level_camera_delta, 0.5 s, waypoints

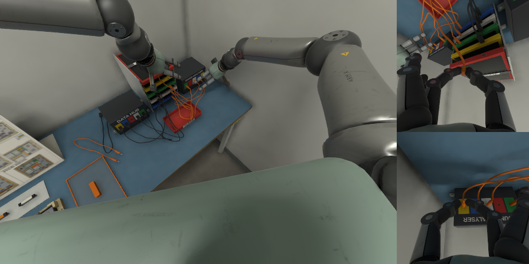R 62 583 681, -40 82 41, -71 1 -71, 8, tips 0 -13 145, 23 99 132, 0 12 146, -23 100 131. L -160 390 492, -1 81 58, -100 0 -2, 3, tips 0 12 144, 23 -82 144, 0 -8 146, -23 -79 145. Base. Camera 660, 0 88 48, 100 0 0

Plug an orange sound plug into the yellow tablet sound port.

R523360431495478491502t500499500i500504498m500500500r500503498 L513501504497484499497t500486494i500500500m500521489r500499500 B500500500
